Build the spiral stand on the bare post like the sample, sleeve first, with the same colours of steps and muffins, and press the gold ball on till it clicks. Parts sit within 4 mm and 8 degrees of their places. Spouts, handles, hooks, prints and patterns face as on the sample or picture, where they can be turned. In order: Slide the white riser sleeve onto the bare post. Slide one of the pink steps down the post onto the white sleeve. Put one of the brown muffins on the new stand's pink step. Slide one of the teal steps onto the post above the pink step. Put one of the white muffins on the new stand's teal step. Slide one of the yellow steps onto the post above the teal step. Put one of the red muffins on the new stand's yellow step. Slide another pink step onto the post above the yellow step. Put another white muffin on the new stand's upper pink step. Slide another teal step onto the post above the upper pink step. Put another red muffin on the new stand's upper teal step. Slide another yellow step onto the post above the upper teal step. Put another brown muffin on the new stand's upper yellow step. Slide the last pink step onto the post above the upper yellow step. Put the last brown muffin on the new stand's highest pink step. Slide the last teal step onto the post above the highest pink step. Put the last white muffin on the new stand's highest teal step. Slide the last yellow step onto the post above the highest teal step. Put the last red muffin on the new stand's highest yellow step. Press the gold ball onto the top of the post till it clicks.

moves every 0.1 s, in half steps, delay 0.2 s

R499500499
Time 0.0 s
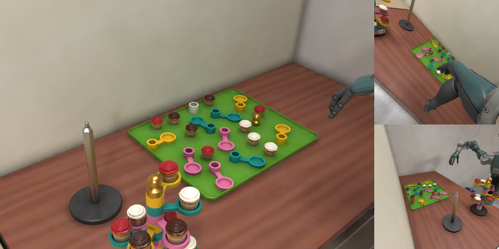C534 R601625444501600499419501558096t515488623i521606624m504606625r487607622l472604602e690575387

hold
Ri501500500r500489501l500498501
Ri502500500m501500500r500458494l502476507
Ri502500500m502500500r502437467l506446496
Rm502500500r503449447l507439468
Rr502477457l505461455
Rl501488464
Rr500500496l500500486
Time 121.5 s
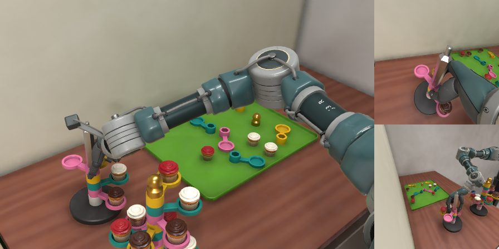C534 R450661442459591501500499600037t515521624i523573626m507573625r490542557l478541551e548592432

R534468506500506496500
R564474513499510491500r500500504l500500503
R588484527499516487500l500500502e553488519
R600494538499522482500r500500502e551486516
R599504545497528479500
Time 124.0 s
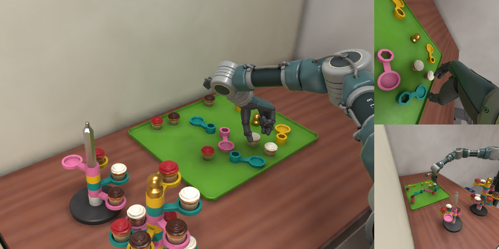C534 R561671497520595474579500562048t515515624i523578626m507579625r490540566l479539560e587594439

R530522508501502497500
R513514502
hold
R501500497
hold
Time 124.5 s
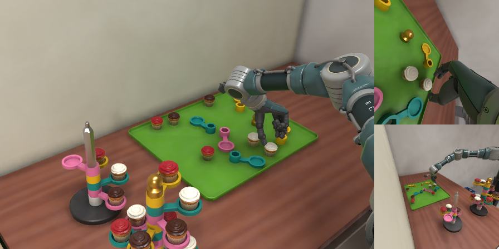C534 R570677501521594472581500559048t515515624i523578626m507579625r490540566l479539560e588597439

hold
hold
R501506497
R501518497
R502532496501498502500
R502536496
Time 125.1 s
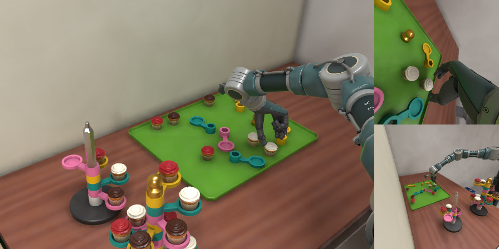C534 R570678501521594472581499559048t515515624i523578626m507579625r490540566l479539560e588597439

R502530496
R501520497500500500500
R500510496
hold
R502498496
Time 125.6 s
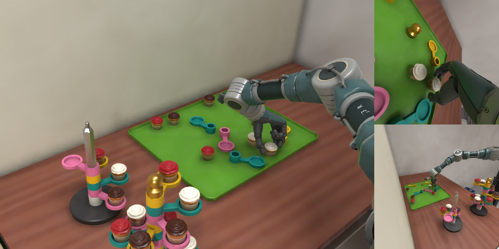C534 R570686501521594472580500560048t515515624i523578626m507579625r490540566l479539560e585600439

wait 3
Rt500506500i500494500m500494500
R501498495500502500500t500510500i500490500m500489500
Rt500505500i500498500m500498500r500500499l500500499
Rt500501500i500498500m500499500r500500499l501500500
Rt500501499i500498499m500497499
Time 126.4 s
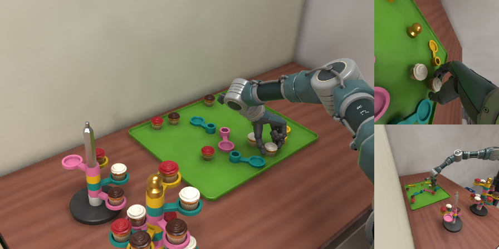C534 R570686501521594472581500559036t515521624i524571626m507572626r490540566l479539560e584600439

Rt500506499i500494499m500494499r500500499l500501499
Rt500507499r500500497l500500497
hold
R502494496t501507499r500500497l501500497
R502490496r500500497
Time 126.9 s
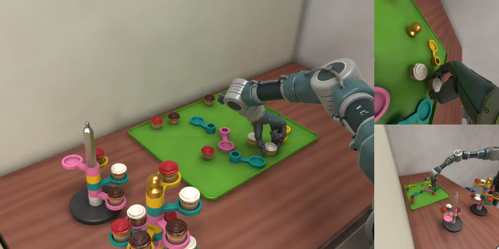C534 R570686501521594472581500559034t515522624i524570625m507571625r490540564l479539558e584600439

R500480496m499496499l501501498
R491468493500498500500r500500497l500500498
R465456488500492500500
R435448481500486500500t500507499i499497500r500501498l500501498
R413442475500482500500
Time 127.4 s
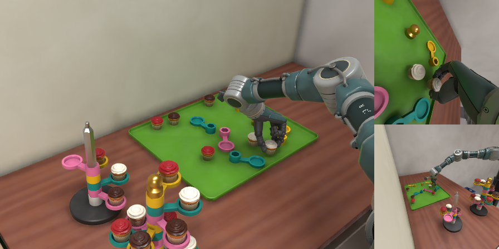C534 R569683501521594472580500559032t515523624i524569625m506570625r490540560l479540554e586599439

R406440472500478500500
R405440473500476500500i500496499r500501499l500501499
R403442474500476500500
R401444475500474500500
R401446475500472500500t499505499i500498499r499501500
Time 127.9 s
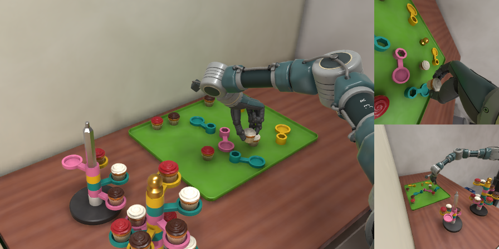C534 R549669496525594476569500572031t515523624i523569625m506570625r490541558l479541552e582595439

R401448475500470500500t499504500i500499500m501498500l500499501e440478494
R400450473500470500500r500500501
R399452475500468500500t500504499l500499502
R397454476500466500500m500497499r500500501
R397456476498464501500
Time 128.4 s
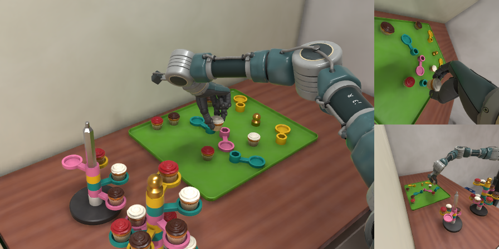C534 R523656490530594483550499587032t514523625i524569625m507571626r490542558l478541553e569590438

R396458474500464500500
R397460473501462502500
R396462471501462502500e435482474
R399460467500462500500
R399458463500462500500t501505499i499497499
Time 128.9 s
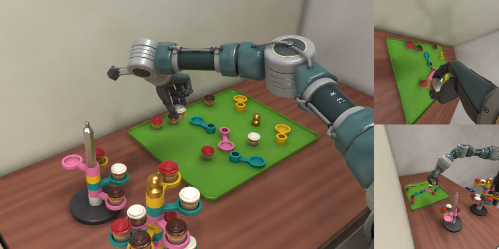C534 R497645485534594493520500598032t514523624i524569625m507570626r490542559l478540554e553586433

R399460460501462502500
R403460458501464502500
R407458453501466502500i500498500l501500499
R410456447500468500500
R413454440501470502500
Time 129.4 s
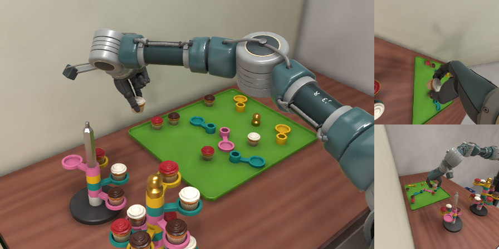C534 R470635477535594504487500599031t515523624i523569625m507570625r490542559l478540554e538582425

R414458435501472502500e440484447
R417470428501472502500
R422488423500472500500
R435524430500470500500
R449556442500468500500
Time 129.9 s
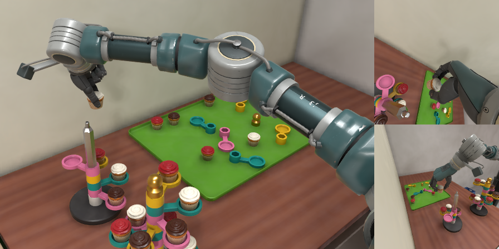C534 R447625463532594513461500592031t515523624i524569625m507570625r490542559l479540553e524578414

R469578460500472500500
R486586476501476502500
R497584488501480502500
R501578495500484500500e508534509
R502560496500490500500e498524501
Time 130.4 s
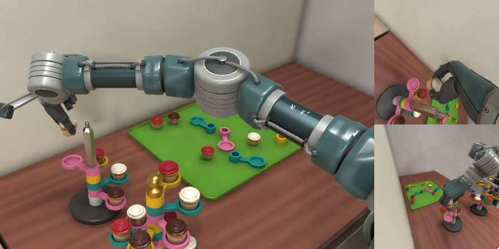C534 R435639450528594521440500580031t515523624i524569625m507570625r490542559l479540553e520585411

R502542496500494500500
R502520496
R503508498
hold
hold
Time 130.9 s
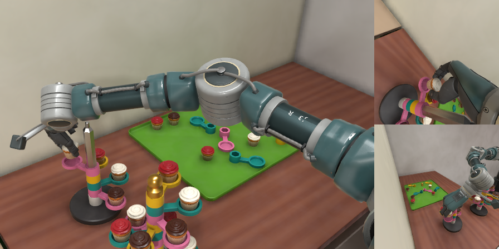C534 R435653450527594523433501574031t515523624i524569625m507570625r490542559l479540553e521591413

hold
R502508496499500503500
R502518496
R502524496
R502520496501500502500
R502512496
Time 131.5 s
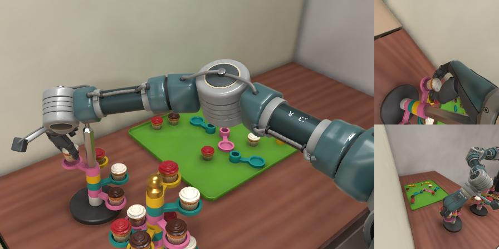C534 R435656450525594523433500574031t515523624i524569625m507570625r490542559l479540553e521592414

hold
R502500499
hold
hold
R502500496
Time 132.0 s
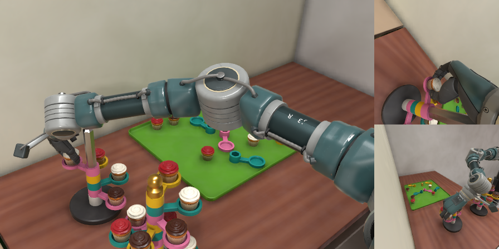C534 R435659450525594523433499574031t515523624i524569625m507570625r490542559l479540553e521593413

Rt501503500
Rt500501500i500499500m500499500
Rt500499500i500501500m500501500
Rt500499500i500502500m500502500
Rt500498500i500503500m500502500
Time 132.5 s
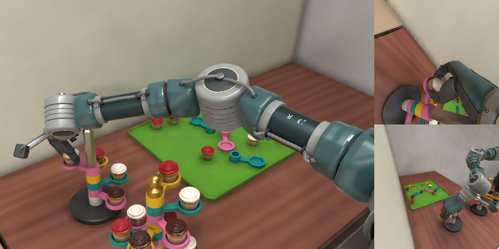C534 R435659450525594523433499574033t515522624i524569626m507571626r490542559l479540553e521593414

Rt500498500i500503500m500503500
Rt500494500i500507500m500506500r500500501l500500501
Rt500493500i500509500m500508500r500500502l500499502
Ri500507500l501498503
Rr500500502l501498503
Rr500500502
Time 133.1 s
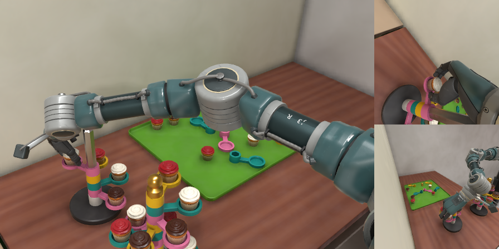C534 R435659450525594523433499574048t515516624i524578626m507579626r490542560l478540555e521593414

Rr500500502l500500502
R502496496r500500502
R502484496r500500502
R502470499l500501501
R503458501r500499501
R503454505498504501500r500499501l500501501
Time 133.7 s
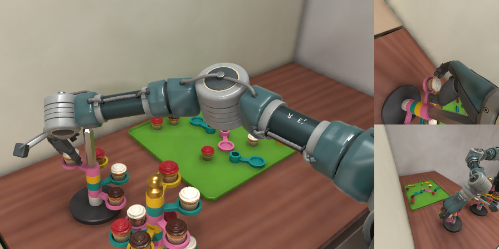C534 R435657450525594523433499574052t515514624i524580626m507581626r490542564l479538558e522593414

R506446526494512506500
R514442550491520512500r500499501
R531446575489526516500
R547460586489528516500
R563480590490526515500e536496532
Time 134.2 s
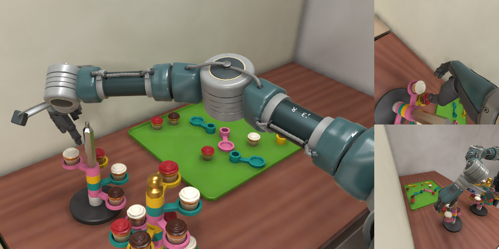C534 R437644459520597515442499582052t515514624i524580626m507581626r490540566l478539559e524588416

R570496586494522513500e548500537
R577510582496520512500e554506540
R580520576496518512500e557512541
R584530573496516512500
R583534569496516512500
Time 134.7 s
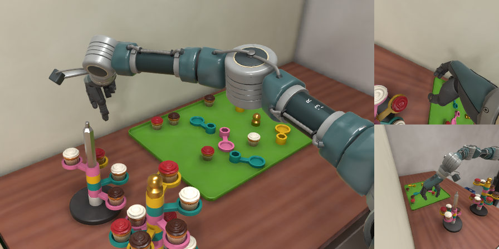C534 R452643480512599506459500591052t515514624i524580626m507581626r490540566l478539559e534588424

R586536565496516512500
R587536564497518511500
R590534560497522514500
R592534557496524516500
R597532554496528521500e571514521
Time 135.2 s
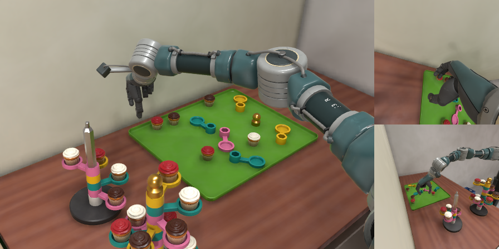C534 R473652498502600501473499596052t515514624i524580626m507581626r490540566l478539559e551592433

R601532552497530523500e570510519
R599532548499530522500
R598536546501530521500
R596538547501528521500
R596542547501528521500
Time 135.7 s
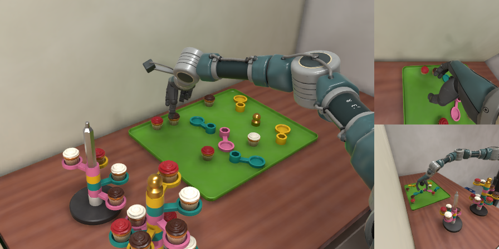C534 R496661512484599500498500600052t515514624i524580626m507581626r490540566l478539559e570595438

R593546547502528520500
R588550543504528519500
R579550534503526517500
R565544526505522516500
R545536517504516511500
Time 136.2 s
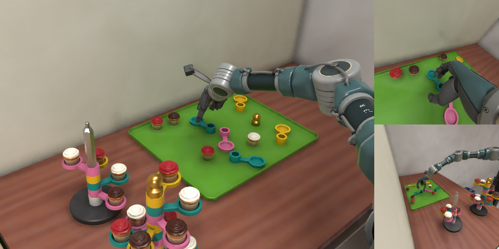C534 R519673525468594508522500597052t515514624i524580626m507581626r490540566l478539559e583600439

R528528509503510505500
R512516500
hold
R501498495500500500500
hold
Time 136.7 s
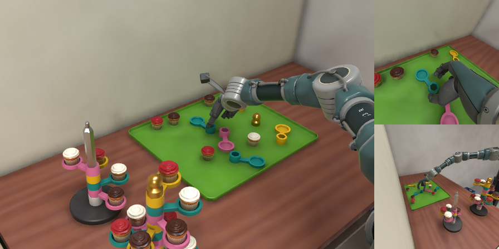C534 R527681529462592513532500595052t515514624i524580626m507581626r490540566l478539559e585603438

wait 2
R501512495t500505501i500495500m500494500
R501526495
R500532496t500505500i500495500m500494500
R500528496m499498499
R501516495t500507499i500496499m499496499r500501498l501500498
Rt500501500i500499500m500499500r500501500l501500500
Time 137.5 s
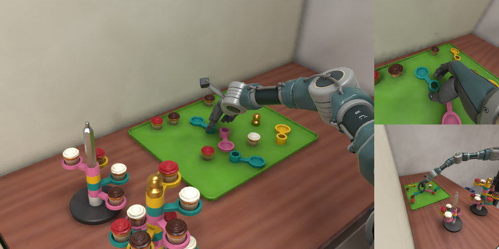C534 R527686529462592513532500595041t515519625i524575626m507574626r490540566l478539559e582606438

R501498495t500499500r500500501
Rm500501500
Rm500501500l500500501
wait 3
R500496493
hold
hold
